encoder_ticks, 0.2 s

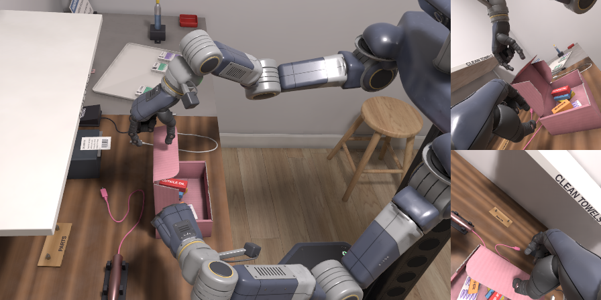R joints -7 87 -39 48 28 -97 33, 649 7 231, -9 0 -100, 100 2 -9, 31, tips 15 15 124, 15 79 125, 7 43 74, -10 41 66, -21 39 59. L joints 25 50 -12 64 82 -90 -66, 603 163 131, 21 -55 -81, -29 75 -59, 10, tips 15 -29 124, 15 -64 125, 6 -44 74, -10 -40 66, -21 -39 60. Torso joints 463. Base. Camera 622 748 904, -13 -72 -68, -99 9 10
1963,3041,1609,2597,2370,941,2424,31,15,15,124,15,79,125,7,43,74,-10,41,66,-21,39,59,2336,2620,1912,2776,2975,1025,1300,10,15,-29,124,15,-64,125,6,-44,74,-10,-40,66,-21,-39,60,463,0,0,2048

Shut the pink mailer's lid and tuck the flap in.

1965,3034,1608,2603,2369,942,2426,32,15,14,124,15,79,125,7,43,74,-10,41,66,-21,39,59,2336,2620,1912,2777,2975,1025,1300,10,15,-29,124,15,-65,125,6,-44,74,-10,-40,66,-21,-39,60,463,0,0,2048
